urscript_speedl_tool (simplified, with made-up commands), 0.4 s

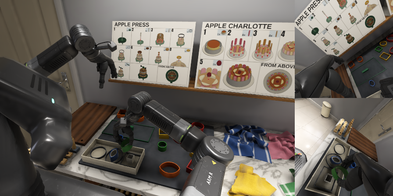R -106 539 589, 14 99 -7, -89 16 42, 36, tips 15 21 124, 24 72 126, 6 72 125, -10 42 56, -22 42 51. L -177 300 716, 0 100 0, -30 0 -95, 96, tips 15 12 123, 23 -106 124, 6 -106 125, -10 -40 66, -21 -39 60. Base. Camera 1505, -1 48 88, 100 2 0

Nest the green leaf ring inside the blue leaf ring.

right: speedl(in_tool([0.062, 0.132, 0.004, 0.11, -0.06, -0.30]), a=5)
right: rq_move(197)
right: set_thumb([0.000, 0.000, 0.000])
right: set_index([0.000, 0.000, 0.000])
right: set_middle([0.000, 0.000, 0.000])
right: set_ring([0.000, 0.000, 0.000])
right: set_little([0.000, 0.000, 0.000])
left: speedl(in_tool([-0.003, 0.000, 0.000, 0.00, 0.00, 0.00]), a=5)
left: rq_move(0)
left: set_thumb([0.000, 0.000, 0.000])
left: set_index([0.000, 0.000, 0.000])
left: set_middle([0.000, 0.000, 0.000])
left: set_ring([0.000, 0.000, 0.000])
left: set_little([0.000, 0.000, 0.000])
set_base([0.000, 0.000, 0.000])
